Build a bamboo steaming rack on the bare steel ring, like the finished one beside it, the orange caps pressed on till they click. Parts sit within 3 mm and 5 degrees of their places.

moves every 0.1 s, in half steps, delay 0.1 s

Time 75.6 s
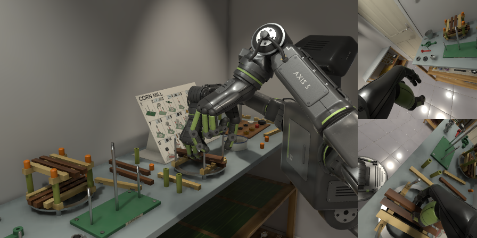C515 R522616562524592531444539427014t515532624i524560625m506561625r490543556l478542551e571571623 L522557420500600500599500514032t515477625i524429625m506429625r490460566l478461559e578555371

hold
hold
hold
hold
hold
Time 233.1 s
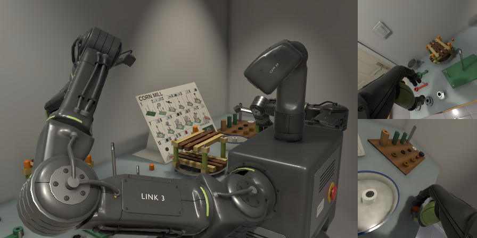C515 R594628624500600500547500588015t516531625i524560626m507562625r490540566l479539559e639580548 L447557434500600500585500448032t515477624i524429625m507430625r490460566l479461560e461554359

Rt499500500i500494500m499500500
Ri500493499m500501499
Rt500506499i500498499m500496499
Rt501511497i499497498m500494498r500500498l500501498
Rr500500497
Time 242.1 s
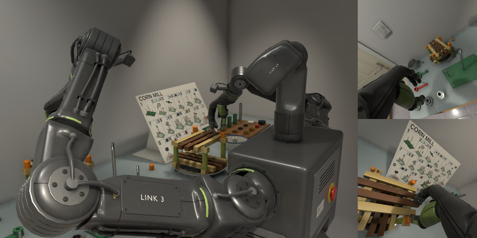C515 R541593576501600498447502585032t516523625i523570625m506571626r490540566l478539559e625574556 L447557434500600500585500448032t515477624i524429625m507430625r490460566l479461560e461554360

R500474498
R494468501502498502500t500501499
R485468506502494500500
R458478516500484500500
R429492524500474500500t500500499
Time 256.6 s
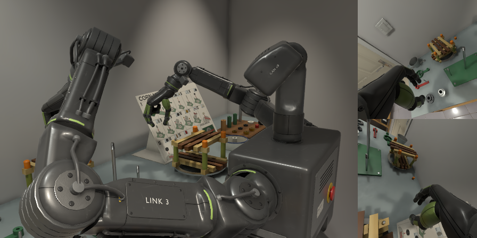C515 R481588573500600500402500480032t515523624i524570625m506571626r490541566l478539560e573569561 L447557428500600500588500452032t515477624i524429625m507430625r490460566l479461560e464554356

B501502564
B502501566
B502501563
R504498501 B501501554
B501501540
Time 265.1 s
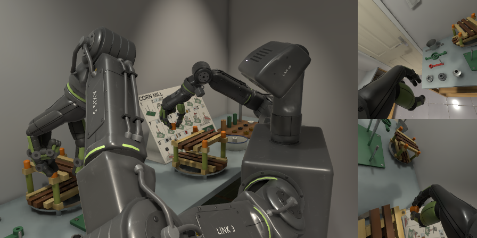C515 R499588563499597526400500495012t515531624i523557625m506559624r490543556l478542551e587576567 L453557394500600500598500479032t515477624i524429625m507430625r490460566l479461560e490554328

R504520499498502500500
Rr500500501
R500500498500500500500t500507498l501500501
hold
R500498500
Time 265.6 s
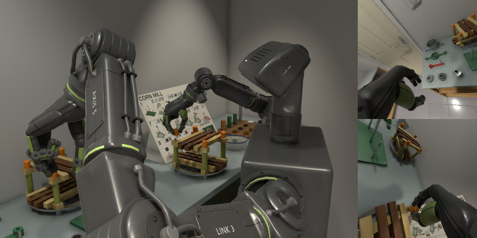C515 R500592563499597525400500496012t515531624i524557625m506559625r490543557l478542552e591578566 L453557394500600500598500479032t515477624i524429625m507430625r490460566l479461560e490554328

hold
hold
hold
hold
hold
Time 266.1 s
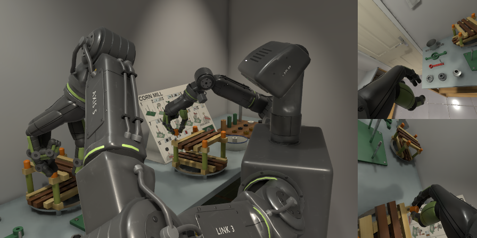C515 R500592563499597526400500496012t515531624i524557625m506559625r490543557l479542552e591578566 L453557394500600500598500479032t515477624i524429625m507430625r490460566l479461560e490554328

R498498498
hold
hold
hold
R499500496506500501500
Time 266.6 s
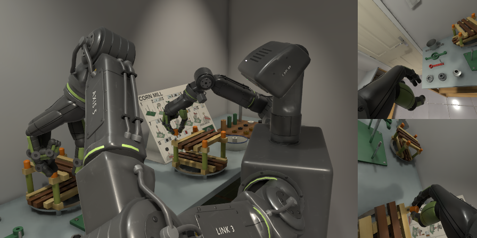C515 R500592563499597525400500496012t515531624i524557625m506559625r490543557l479542552e591578566 L453557394500600500598500479032t515477624i524429625m507430625r490460566l479461560e490554328

R501502494513500504500
R501504492515500506500
R501504492513500506500
R501502496508500503500
R500502498506500501500
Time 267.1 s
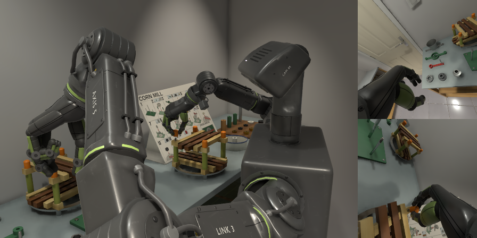C515 R500593562495593535400496496012t515531624i524557625m506559625r490543557l479542552e592578566 L453557393500600500598500479032t515477624i524429625m507430625r490460566l479461560e490554328

R500504498
R500506500
R497508505
R495510507
R498508502
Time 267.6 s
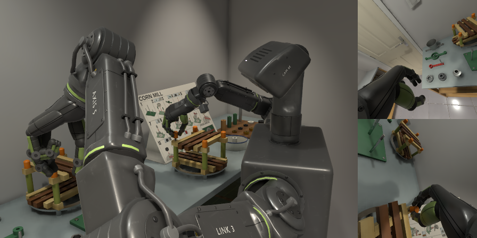C515 R499595563495593537400496496012t515531624i524557625m506559625r490543557l479542552e593579566 L453557394500600500598500479032t515477624i524429625m507430625r490460566l479461560e490554328

R502506498
hold
hold
hold
hold
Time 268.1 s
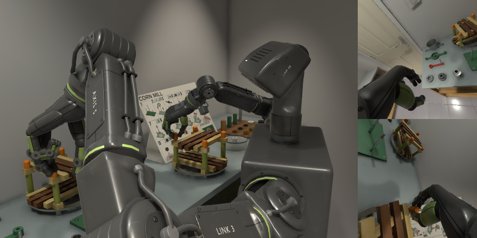C515 R499596563495593537400496496012t515531624i524557625m506559625r490543557l479542552e594579566 L453557394500600500598500479032t515477624i524429625m507430625r490460566l479461560e490554328

hold
R500500498t500503500i500499500m500497499
Rt500499500i500501500m500499500
Rt500498500i500502500m500502500
Rt500496500i500505500m500505500
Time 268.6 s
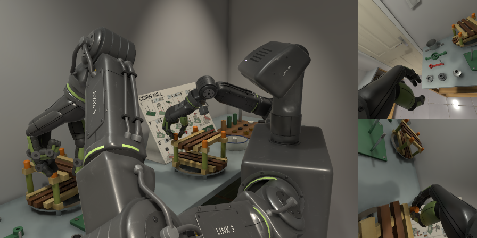C515 R499596563495593537400496496014t515529625i524557626m506560625r490543557l479542552e594579566 L453557394500600500598500479032t515477624i524429625m507430625r490460566l479461560e490554328

R500490500t500491500i500513500m500511500r500500502l500499502
R498480500496500501500t500494500r500498504l500498504
R492478503479500497500t500497500m500506500r500500504l500500503
R483482508461500493500r500498505l500500503
R471488512451500493500r500499504l500500503
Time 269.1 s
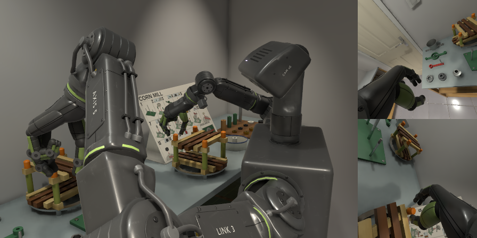C515 R498593563496596527400497496033t515522625i524570625m506571625r490542561l478540555e592578566 L453557393500600500598500479032t515477624i524429625m507430625r490460566l479461560e490554328

R467494512453500494500r500498504l500500502
R477502507469500496500r500500502
R490510501r500500501l501500501
R498516500
R500526502t500501500
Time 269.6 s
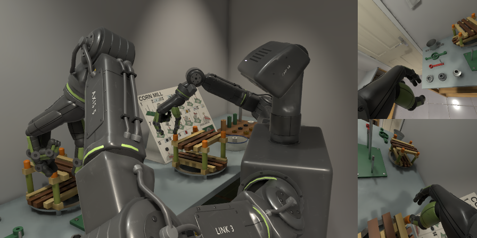C515 R493593564500600499400500496033t515523625i524570625m506571625r490540566l478540558e585577567 L453557394500600500598500479032t515477624i524429625m507430625r490460566l479461560e490554328

R501536504l500499501
R499542504
R497544506
hold
Rt501500501
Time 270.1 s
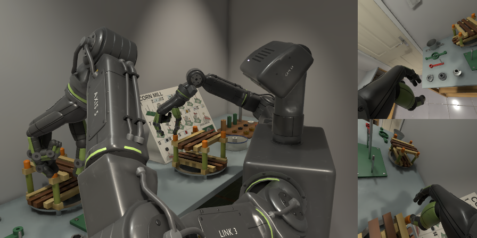C515 R493593563500600500400500496032t514523624i524570625m506571625r490540566l478539559e585577567 L453557392500600501598500479032t515477624i524429625m507430625r490460566l479461560e490554328

hold
R501540506t501493501i500507500m500507500
R501530504t501484501i500514500m500514500
R501516504t501481501m500512500
R505504503t502480501
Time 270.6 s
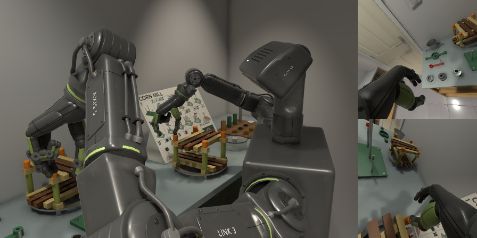C515 R492594563501600500400501496045t514520624i524580626m506580625r490540566l478539559e584577568 L453557393500600500598500479032t515477624i524429625m507430625r490460566l479461560e490554328

R508492501t501480500
R508482499
R504470497t499502500e500490498
R499454496500504502500t499508500e490482499
R499434490500510502500
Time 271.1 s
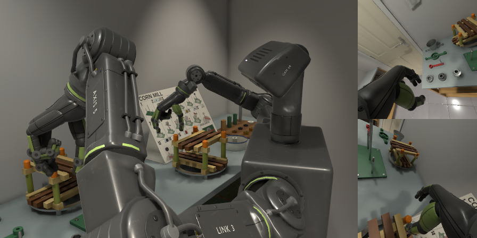C515 R493589564500600500400500496067t515503624i524584625m506584625r490540566l478539559e584576568 L453557394500600500598500479032t515477624i524429625m507430625r490460566l479461560e490554328

R501416466502520500500t500505500
R505406435502530500500
R508412408500538500500
R510426394500540500500
R508440398500536500500e446444487
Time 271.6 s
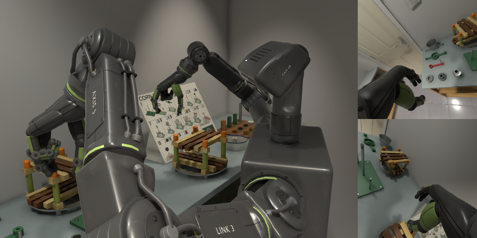C515 R495568549500600500402500521060t515509624i524584625m506584625r490540566l478539559e575568567 L453557394500600500598500479032t515477624i524429625m507430625r490460566l479461560e490554328

R507450414500528500500e451442482
R506462441500518498500
R505472463500510498500
R502484482
R501494494498502500500
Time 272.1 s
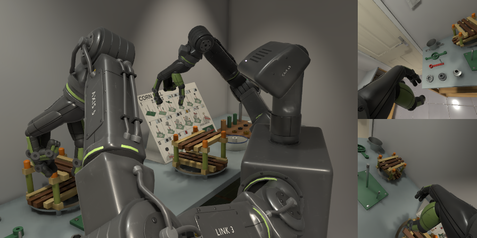C515 R496557531500600501408500539060t515509624i524584625m506584625r490540566l478539559e564556564 L452557393500600500598500479032t515477624i524429625m507430625r490460566l479461560e490554328

hold
hold
hold
hold
hold
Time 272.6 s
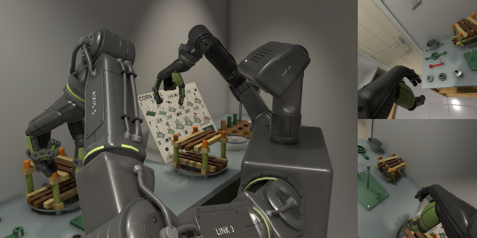C515 R496557531500600500408500540060t515509624i524584625m506584625r490540566l478539559e563555564 L453557393500600500598500479032t515477624i524429625m507430625r490460566l479461560e490554328

hold
hold
hold
hold
hold
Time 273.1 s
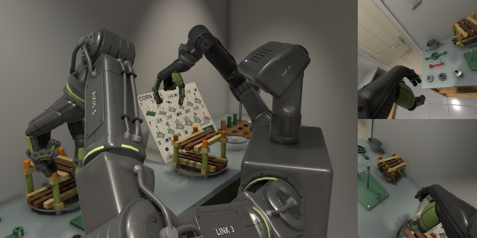C515 R496557531500600500408500540060t515509624i524584625m506584625r490540566l478539559e563555564 L452557393500600500598500479032t515477624i524429625m507430625r490460566l479461560e490554328

hold
hold
hold
hold
hold
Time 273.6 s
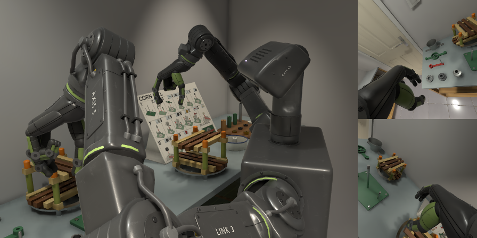C515 R496557531500600500408500540060t515509624i524584625m506584625r490540566l478539559e563555564 L452557393500600500598500479032t515477624i524429625m507430625r490460566l479461560e490554328

hold
hold
hold
hold
hold
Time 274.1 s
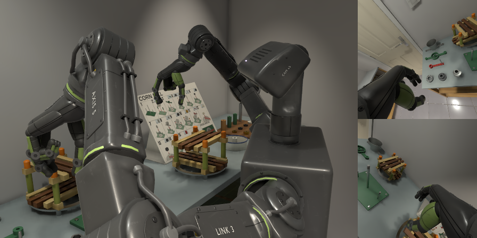C515 R496557531500600500408500540060t515509624i524584625m506584625r490540566l478539559e563555564 L452557393500600500598500479032t515477624i524429625m507430625r490460566l479461560e490554328

done
